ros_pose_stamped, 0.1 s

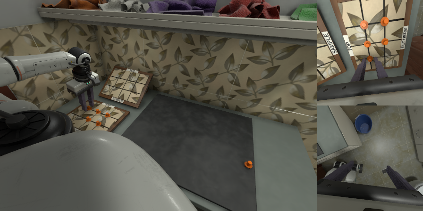R 419 -336 219, 0 0 -100, 0 -100 0, 128. L 139 730 38, -12 21 -97, -86 -51 0, 32. Base. Head 56 38. Camera 118 72 475, 44 65 -62, 83 -56 0
right_pose: {position: {x: 0.4193, y: -0.3360, z: 0.2194}, orientation: {x: -1.000, y: 0.001, z: 0.000, w: 0.000}}
right_gripper: {position: 0.1280}
left_pose: {position: {x: 0.1387, y: 0.7303, z: 0.0384}, orientation: {x: -0.862, y: 0.492, z: 0.104, w: 0.060}}
left_gripper: {position: 0.0319}
base: {forward: 0.0000, left: 0.0000, turn_left: 0.000}
head: {pan: 0.978, tilt: 0.663}

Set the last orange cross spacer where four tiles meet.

left_pose: {position: {x: 0.1387, y: 0.7303, z: 0.0424}, orientation: {x: -0.862, y: 0.492, z: 0.104, w: 0.060}}
base: {forward: -0.0001, left: 0.0000, turn_left: 0.000}
